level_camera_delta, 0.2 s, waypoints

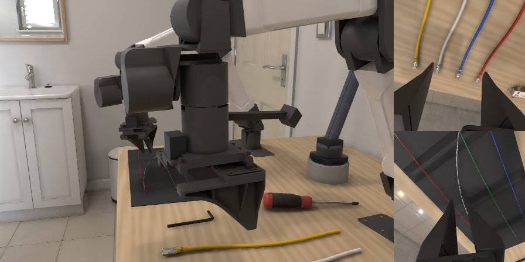R -140 286 924, 8 100 0, 98 -8 -16, 19. L 54 215 427, 3 100 1, 31 0 -95, 75. Camera 337, 0 25 97, 100 1 0

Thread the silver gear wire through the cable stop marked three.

R500507497500499500500
